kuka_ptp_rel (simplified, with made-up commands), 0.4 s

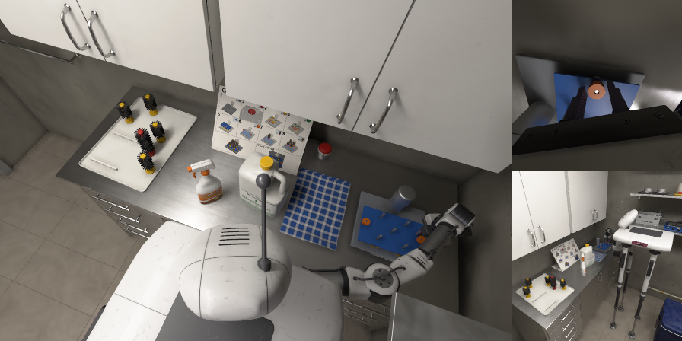R joints 78 96 -95 48 98 -91 -143, 637 -554 65, -1 1 -100, -93 -38 0, 38. Torso joints 679. Base. Camera 68 -58 1124, 51 16 -85, 35 -94 3

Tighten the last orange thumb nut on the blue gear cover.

PTP_REL {A1 -0.06, A2 0.73, A3 -1.65, A4 -0.01, A5 1.71, A6 0.75, A7 5.81}
GRIP(20.1)
